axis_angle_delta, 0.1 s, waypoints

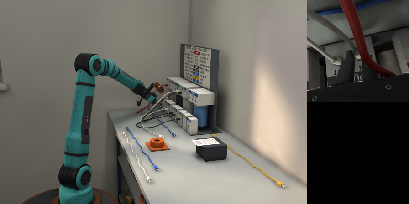R 700 449 56, 73 -4 -68, 6 100 0, 13. Camera -33 -1621 623, 30 92 -24, 95 -31 0

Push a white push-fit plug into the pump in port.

position: 1.3 0.0 0.0; rotation: 0.02 0.55 0.84 0.7; gripper: 0.0
